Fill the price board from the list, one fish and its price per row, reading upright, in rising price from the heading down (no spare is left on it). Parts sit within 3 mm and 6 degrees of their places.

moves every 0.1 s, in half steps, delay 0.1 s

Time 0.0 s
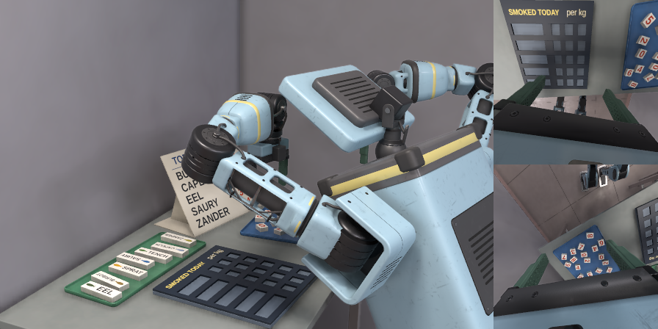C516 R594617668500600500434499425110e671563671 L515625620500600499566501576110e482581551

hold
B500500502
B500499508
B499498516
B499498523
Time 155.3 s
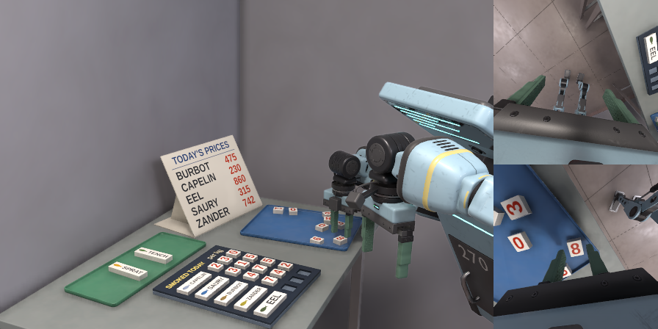C516 R573677669500600500566500425040e643636696 L566625512501600500466501594110e610581450

R500516500
R500510500
hold
hold
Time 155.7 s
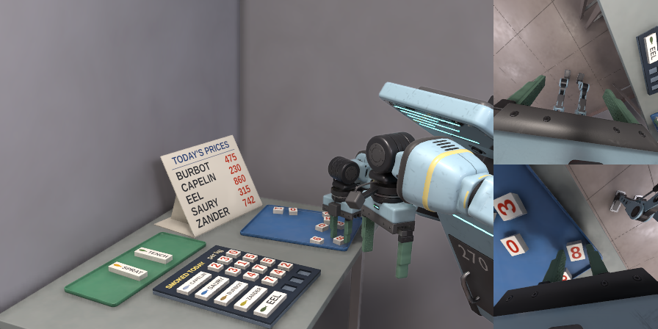C516 R573680669500600500566500425040e643636696 L566625512501600500466501594110e610581450

R500500500500500500481
hold
hold
hold
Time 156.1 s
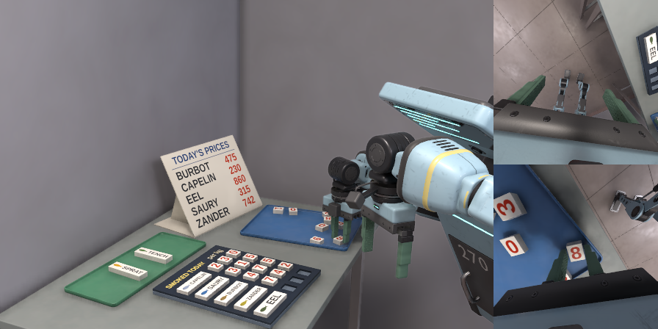C516 R573680669500600500566500425027e643636696 L566625512501600500466501594110e610581450

hold
hold
R500480500
R498462498500498500500
R487454486500490500500
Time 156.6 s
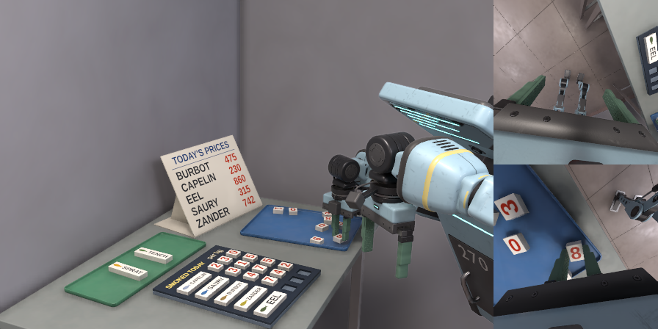C516 R573676668500600500567500426027e642636697 L567625512501600500466501594110e610581450

R473454473500478500500e452468515
R455464451500460500500e429450520
R444480431500444500500e402456513
R436490412498434500500e381468502
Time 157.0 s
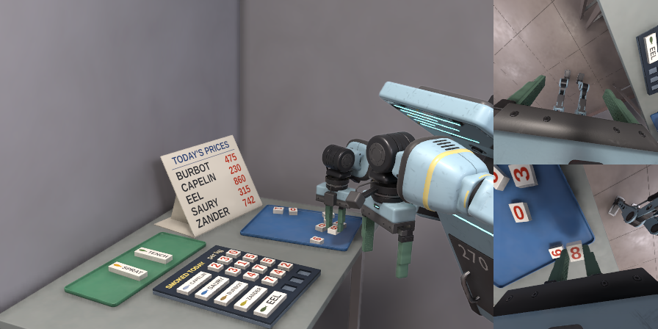C516 R564669658500600501585500448027e627628700 L567625512501600499466501594110e610581450

R431492399498426500500e366468491
R436498392500424500500e362460478
R440498390500424502500
R444500389498422500500
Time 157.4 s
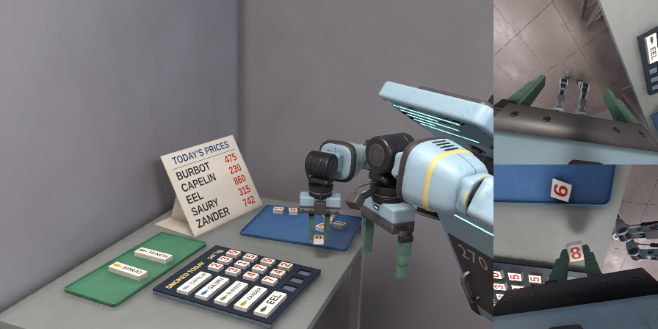C516 R550668636500600501600500502027e597619695 L566625512501600499466501594110e610581450

R445500387498422500500
R445504385498424502500
R449508387498424502500e393468417
R452512396498430500500e409482419
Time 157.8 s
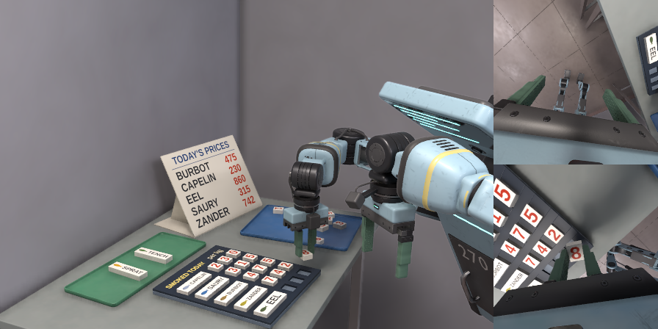C516 R538669611500600500582500557027e571609679 L566625512501600499466501594110e610581450

R456516406498438500500e423492421
R462518427498450502500e445494435
R472518446498462502500
R482514468500476502500
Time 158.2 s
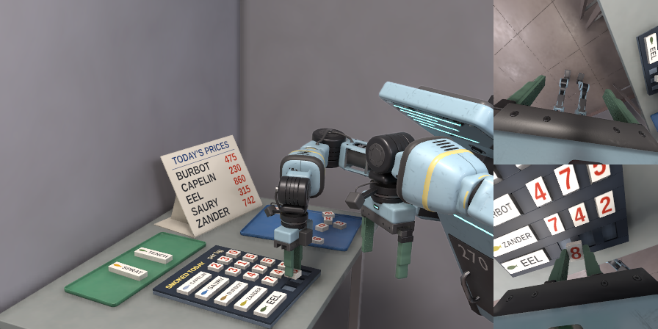C516 R530672594501600500554500584027e558608665 L566625512501600499466501594110e610581450

R490510483500486502500
R495506493
hold
hold
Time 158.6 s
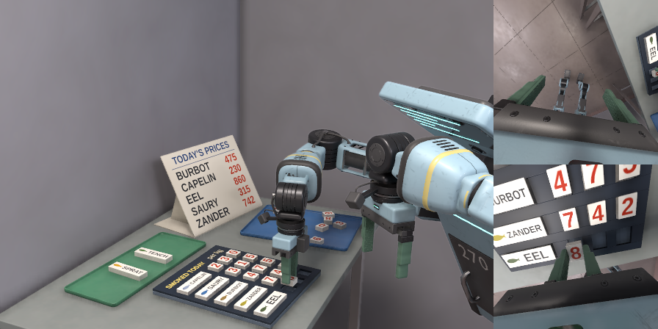C516 R528674592500600500548500588027e556608662 L566625512501600499466501594110e610581450

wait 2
R500506502
R500516504
R500518504
R500514502
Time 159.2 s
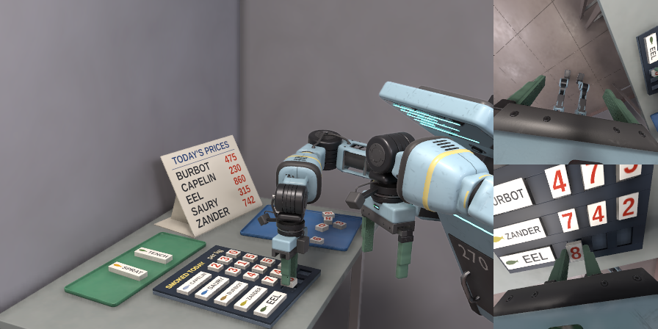C516 R528676592500600500548500587027e557609663 L566625512501600500466501594110e610581450

R500512500e497494494
R500510500e498490496
R498508500
hold
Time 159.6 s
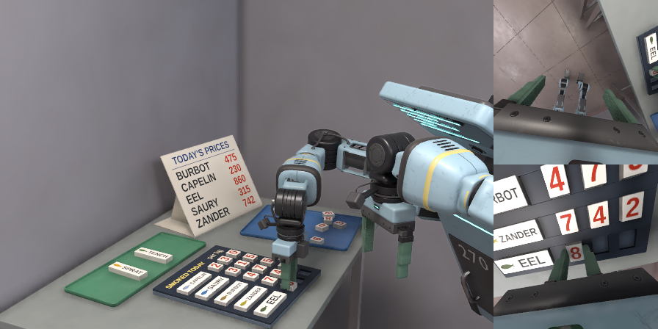C516 R528678593500600500549500587027e556608662 L567625512501600500466501594110e610581450

hold
R500500500500500500510
R500500500500500500507
hold
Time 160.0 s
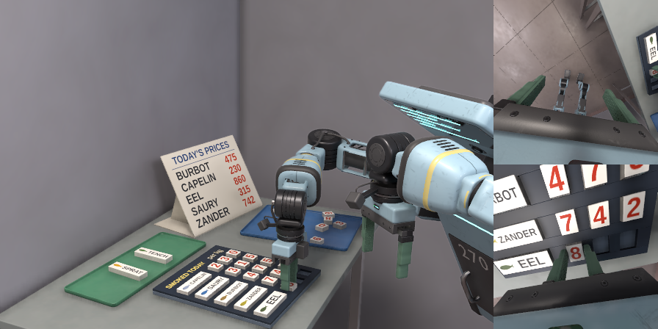C516 R528678593500600500549500587037e556608662 L566625512501600500466501594110e610581450

R500500500
hold
hold
R500484500
R500468502500500500506
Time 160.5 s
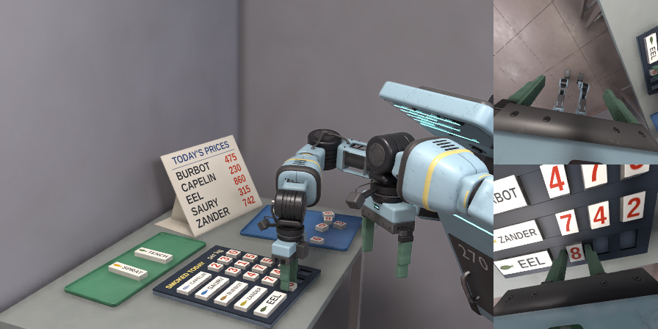C516 R528677593500600500549500587034e556607662 L566625512501600500466501594110e610581450

R506460515500502500500
R512462534
R520472557500504500500
R525482575
